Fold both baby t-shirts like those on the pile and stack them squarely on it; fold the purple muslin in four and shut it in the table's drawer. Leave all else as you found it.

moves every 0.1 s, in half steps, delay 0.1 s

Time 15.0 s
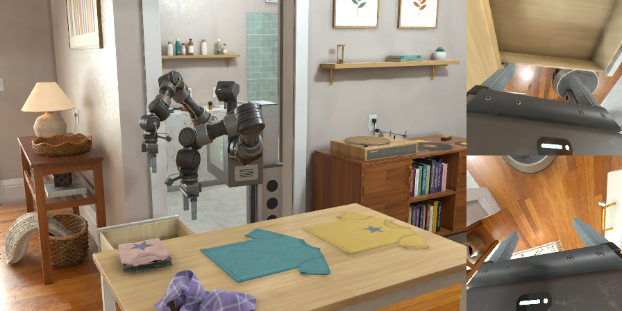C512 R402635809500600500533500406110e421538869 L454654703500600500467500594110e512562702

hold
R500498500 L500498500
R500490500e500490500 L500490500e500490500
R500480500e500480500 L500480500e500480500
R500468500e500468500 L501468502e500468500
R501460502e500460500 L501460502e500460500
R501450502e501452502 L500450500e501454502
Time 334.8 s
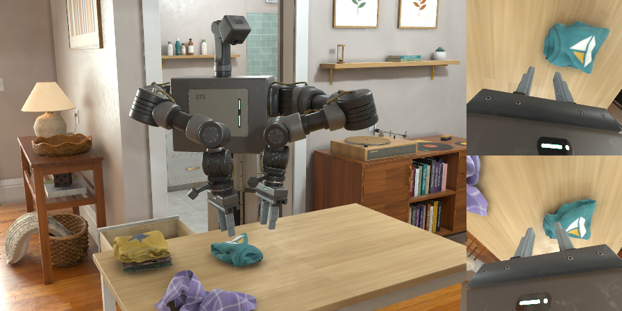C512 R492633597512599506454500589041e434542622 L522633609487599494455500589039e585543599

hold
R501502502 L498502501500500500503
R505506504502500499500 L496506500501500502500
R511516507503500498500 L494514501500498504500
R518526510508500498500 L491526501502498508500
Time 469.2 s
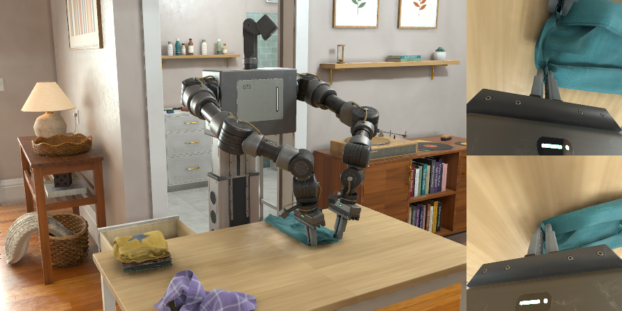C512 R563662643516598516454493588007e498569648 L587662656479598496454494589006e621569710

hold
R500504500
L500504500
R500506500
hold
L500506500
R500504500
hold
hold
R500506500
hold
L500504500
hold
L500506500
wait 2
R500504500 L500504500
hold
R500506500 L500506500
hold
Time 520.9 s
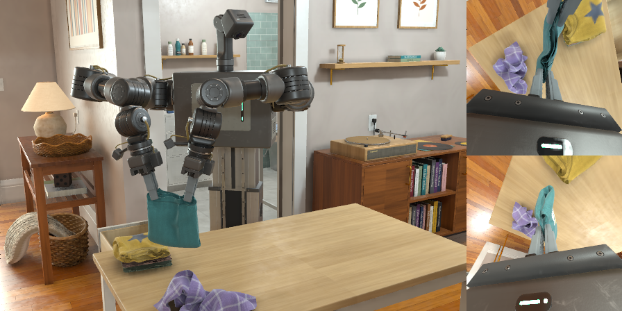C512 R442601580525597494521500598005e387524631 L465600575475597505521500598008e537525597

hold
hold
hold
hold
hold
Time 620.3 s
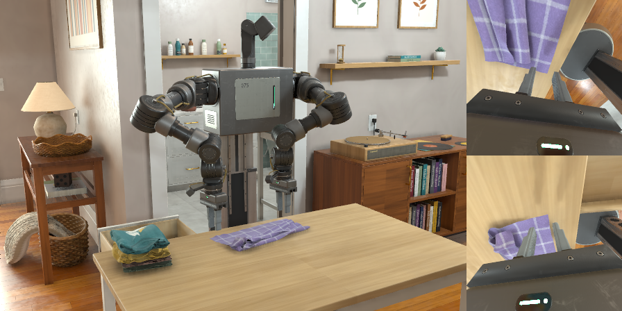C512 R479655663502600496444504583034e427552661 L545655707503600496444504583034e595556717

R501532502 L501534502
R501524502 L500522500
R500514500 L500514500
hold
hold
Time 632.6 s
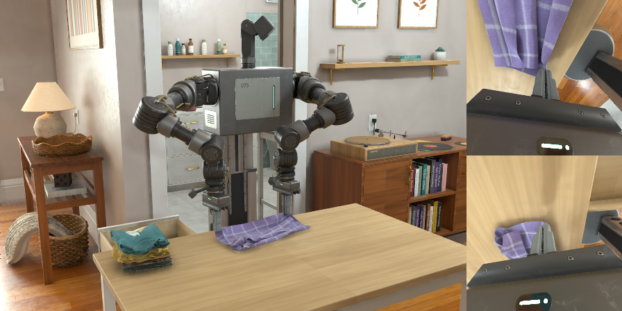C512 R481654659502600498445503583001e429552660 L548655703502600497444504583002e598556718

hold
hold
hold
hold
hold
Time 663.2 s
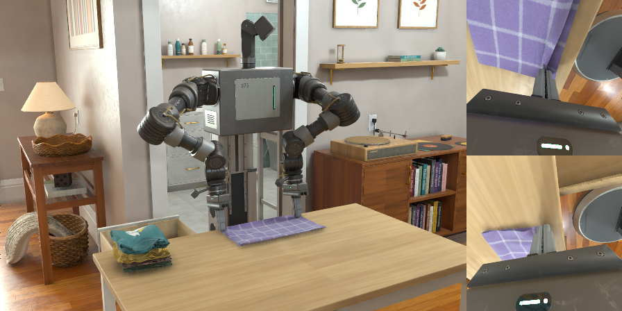C512 R485661678510598481456522587001e432561661 L560661712508598481455521587002e603557720

hold
hold
R500500500500500500513 L501500502500500500512
hold
hold
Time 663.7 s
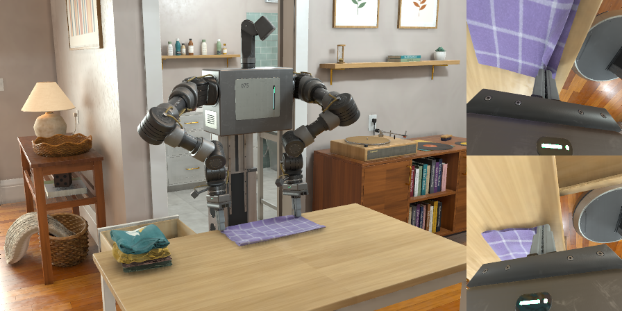C512 R485661678510598481456522587001e433562661 L560661712508598481455521587005e603557720

L500500500
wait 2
R499500503503500501500 L499500503501500502500
R499500505507500503500 L497500507504502502500
R498498508510500506500 L493500511509502504500
R497496511513498506500 L488500519514500503500
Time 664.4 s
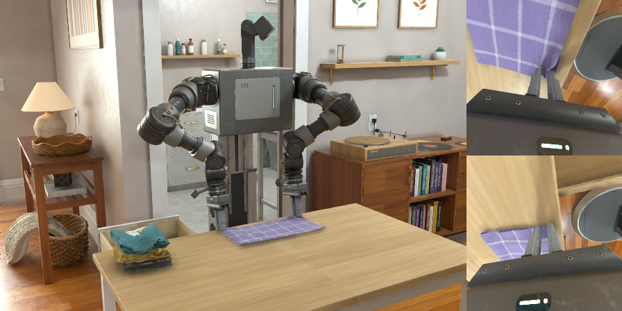C512 R485661679509598483455520587014e433561660 L559661712508598482455520587014e604557720

R494494513511500507500 L486500527514500503500
R490492515510500506500 L483500534509500504500
R490488518508500505500 L483500534508500505500
R493486516507502503508 L487498529507500503508
R497482514507504503500 L492492518507500503500
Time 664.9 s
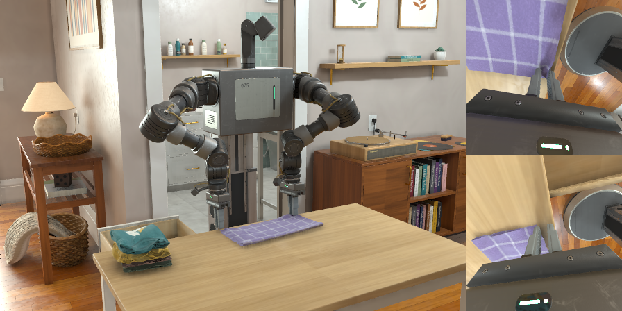C512 R483660682504600491454510589014e434559660 L556661718504599491455510589014e604559720

R497478511507506503514 L494484513507500503512
R499470510507508503500 L497472507508500505500e503474498
R500466507507508503504 L498464504507500503504
R501464506507506503500 L499458503507500503500
R501468506507506503500 L499460505507500503500
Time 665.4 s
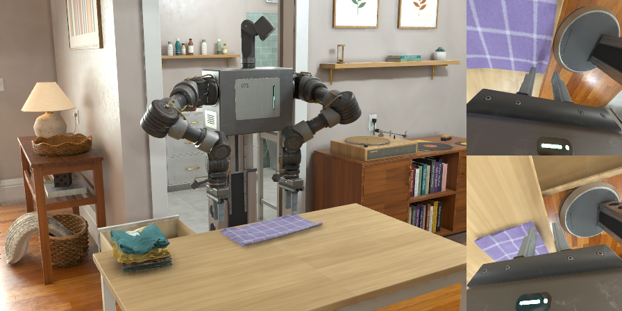C512 R482654684502600497459504591032e436555658 L554656721501600496455504589032e605555720

R500474504 L499468503
R501482502504504502500 L501480502503500501500
L500490500
R500498500500500500503
R500500500
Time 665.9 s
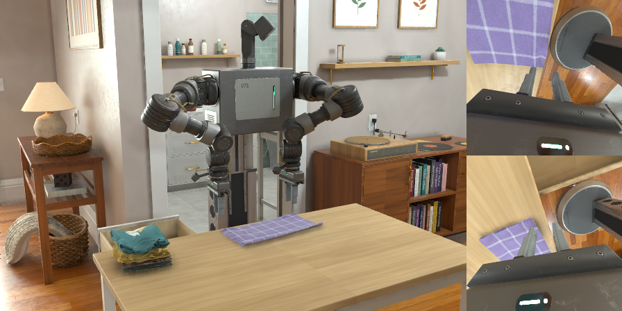C512 R483648685500600500462500593032e436550658 L554649722500600499455500589032e606549720

R500500500500500500500
L500500500
hold
hold
B501500497
B504500488
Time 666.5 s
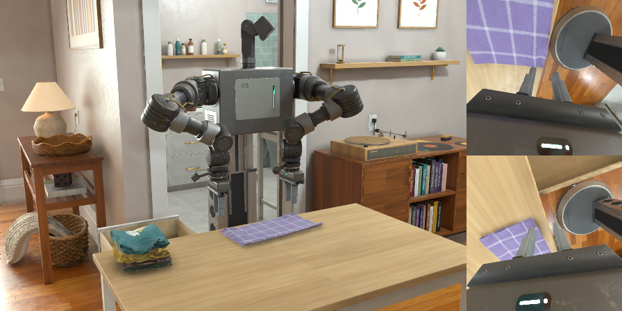C512 R483648685500600500462500593035e436550658 L554649722500600500455500589032e606549720

B508500474
B512500461
R497502499 L498500497 B516499449
L496500498 B519499439
B521499431
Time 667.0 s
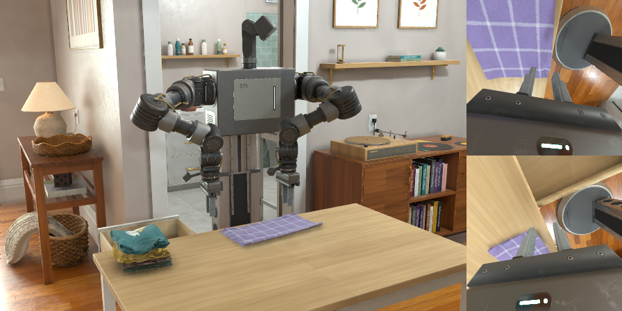C512 R473648684500600500472500596035e424550662 L548649713500600499464500593032e600549705

R497500499 B522498427
B524498423
R498500501 B524498424
B523498428
B521498432
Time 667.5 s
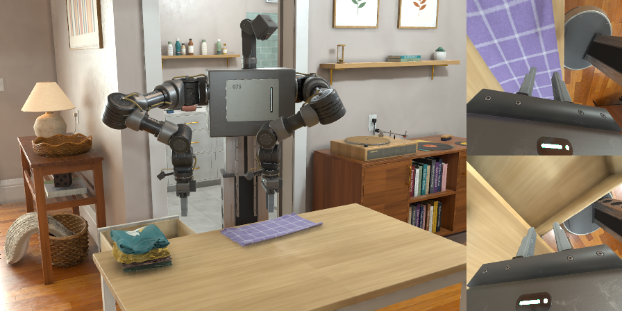C512 R448648687500600500499500600035e395550678 L528649694500600500491500600032e576549673

R501498502 B519499441
B516499450
B512499461
B508499474
R503498501 L503500501 B504500488
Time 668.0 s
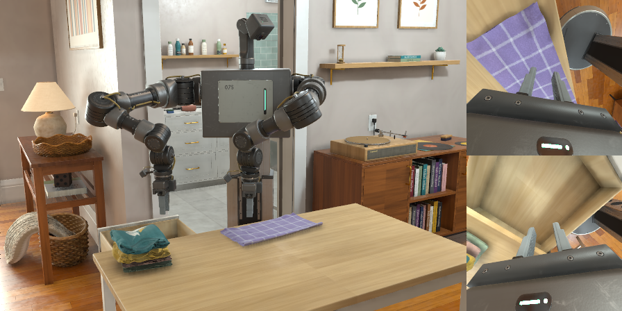C512 R431648693500600500520500598035e377550696 L510649683500600500512500599032e553549653

R504498500
hold
hold
hold
L500500500
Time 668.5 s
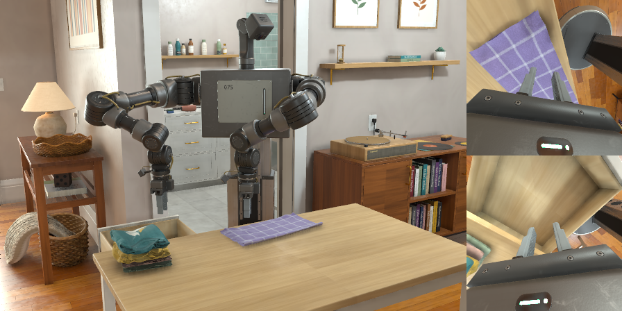C512 R430648694500600500522500598035e376550697 L509649683500600500514500599032e550549651

hold
hold
hold
Le511518498
Le521540499
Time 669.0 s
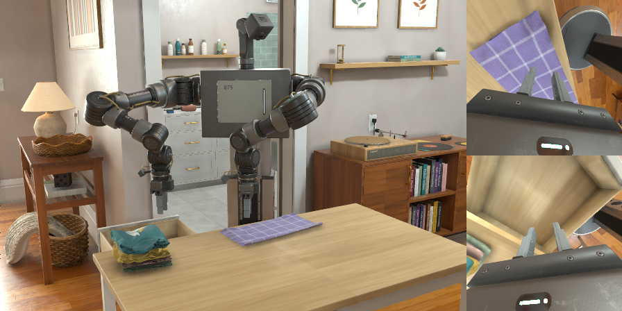C512 R429648693500600500522500598035e376550697 L509649683500600500514500599032e551549651

Le529560501
Le531566505
R504498500500502500500 L502500496500502500500
R510496497500504500500 L501496490500506500500
R519494493500510500500 L500492477500514500500e503472493
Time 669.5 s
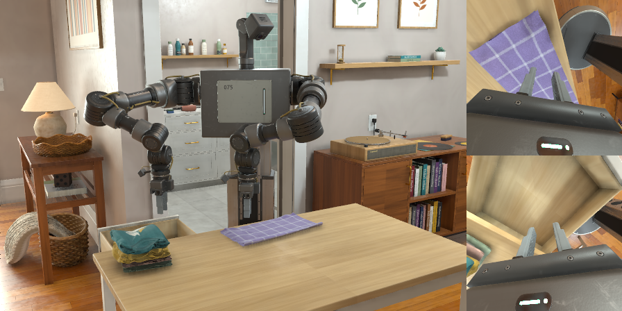C512 R430648693500600500522500597035e376550697 L509649682500600500514500599032e557561651

R531490489500518500500 L502490464500522500500e504454491
R546486484500524500500 L504488451500528500500e510450489
R556486481500528500500 L502488445500534500500
R562490479500528500500 L501490443500536500500
R564492478500528500500 L499490444500536500500
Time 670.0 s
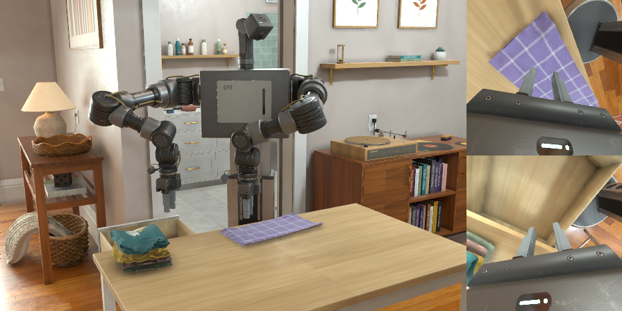C512 R438645690500600500537500593035e384549689 L509647673500600500533500594032e559553649

R567494476500530500500 L497494448500536500500
R569496475500530500500 L495496449500536500500
R572498476500530500500 L496498454500536500500
R573500475500530500500e576502459 L492498456500536500500
R576504476502530499500e572504464 L492502458500534500500
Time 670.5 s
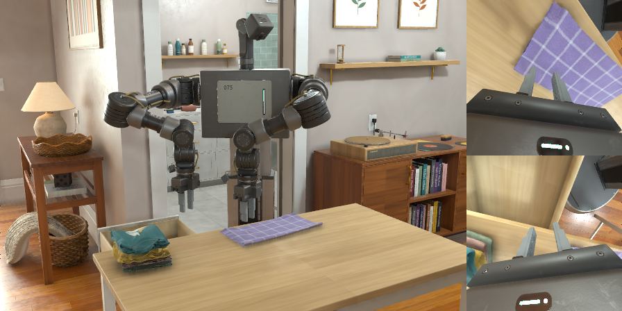C512 R455644685500600500560500580035e401550677 L509646660500600500561500580032e561548648

R580508474501530497500e574506468 L490504459500530500500e489502502
R584514473501528497500 L487510463502526499500
R586518472501528497500 L487514466502526499500
R581520472502526496500 L487518470501524497500
R576520476502524496500 L486518476501522497500
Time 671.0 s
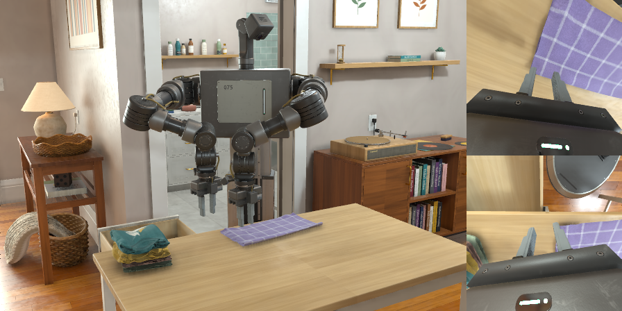C512 R475647678501600501578499563035e420552669 L506647651501600501579498561032e558548649

R560516480501520497500 L487514482501516497500
R539512488500514500500 L491508489500512500500e488512503
R519506493 L497504495e503512501
R510502497
R502500499499500498500
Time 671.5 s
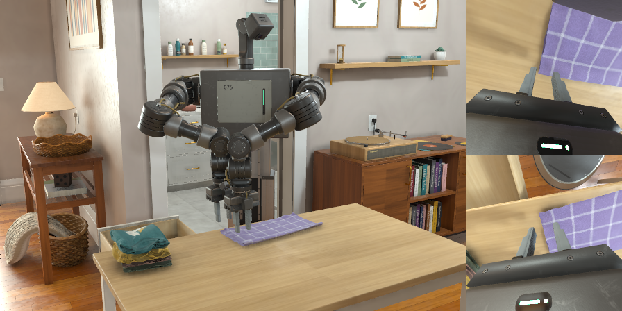C512 R488650674502600502586497551035e431557667 L504650647503600502586497551032e554551650

hold
L499500498
hold
hold
R501506502 L501506502
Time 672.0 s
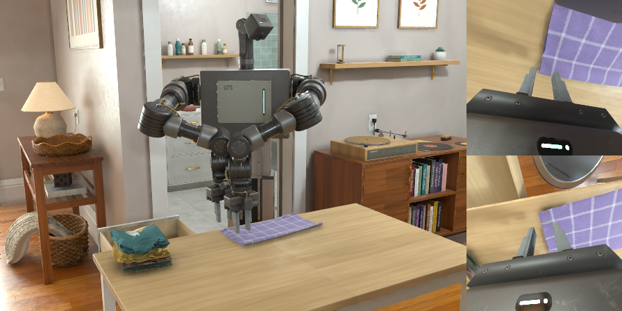C512 R488650674503600502586496551035e431557667 L504650646503600502586497551032e554551650

R502514503 L501514502500502500500
R500526504500502500500 L501526502
R500536504 L501536502500502500500
R500542504499502503500 L501542502
R501540502499502503500e512524504 L498540501501502502500
